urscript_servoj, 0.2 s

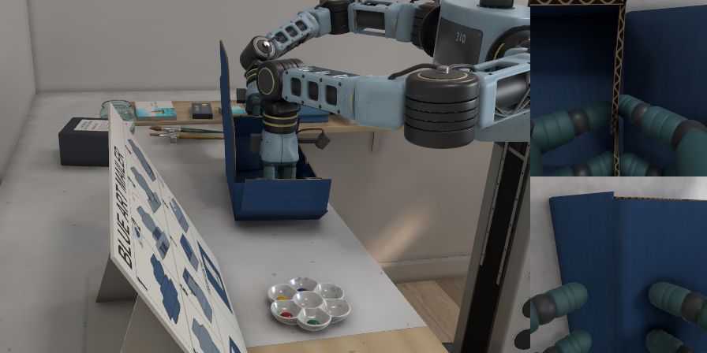R joints 92 56 -106 102 -46 47 111, 473 -94 78, 0 75 -66, -1 66 75, 37, tips 19 -27 111, 19 26 111, -19 27 111, -19 -27 111. L joints 86 39 -92 100 -94 86 151, 474 138 40, 0 0 -100, -1 100 0, 0, tips 19 4 130, 19 -10 119, -19 -7 112, -19 6 111. Torso joints 636. Base. Camera 623 1107 486, -12 -92 -38, -99 11 5
servoj([1.6049, 0.9807, -1.8553, 1.7740, -0.7954, 0.8178, 1.9375]) # right
rq_move(171) # right
set_thumb([0.019, -0.027, 0.111]) # right
set_index([0.019, 0.026, 0.111]) # right
set_middle([-0.019, 0.027, 0.111]) # right
set_ring([-0.019, -0.027, 0.111]) # right
servoj([1.4937, 0.6879, -1.6059, 1.7442, -1.6456, 1.5010, 2.6394]) # left
rq_move(255) # left
set_thumb([0.019, 0.004, 0.130]) # left
set_index([0.019, -0.010, 0.119]) # left
set_middle([-0.019, -0.007, 0.112]) # left
set_ring([-0.019, 0.006, 0.111]) # left
set_torso([0.636])
set_base([0.000, 0.000, 0.0000])

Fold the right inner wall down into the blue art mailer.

servoj([1.7431, 0.8551, -1.9575, 1.7909, -0.9766, 0.8310, 2.1972]) # right
rq_move(169) # right
set_index([0.019, 0.027, 0.112]) # right
servoj([1.4906, 0.6872, -1.6065, 1.7394, -1.6443, 1.4977, 2.6352]) # left
set_thumb([0.019, -0.011, 0.121]) # left
set_index([0.019, -0.002, 0.116]) # left
set_middle([-0.019, 0.003, 0.106]) # left
set_ring([-0.019, -0.004, 0.104]) # left
set_base([0.000, 0.000, 0.0004])
